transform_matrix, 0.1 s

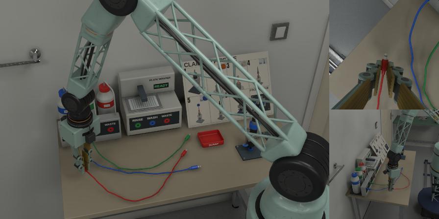R 600 -514 76, 6 -7 -100, -81 -59 0, 13. Camera 565 694 1230, -18 -78 -60, -97 23 0
matrix: 0.588 -0.807 0.056 0.600 -0.804 -0.591 -0.070 -0.514 0.090 -0.004 -0.996 0.076; gripper: 0.013

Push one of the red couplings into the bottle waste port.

matrix: 0.455 -0.889 0.039 0.564 -0.887 -0.457 -0.067 -0.551 0.078 -0.004 -0.997 0.087; gripper: 0.000
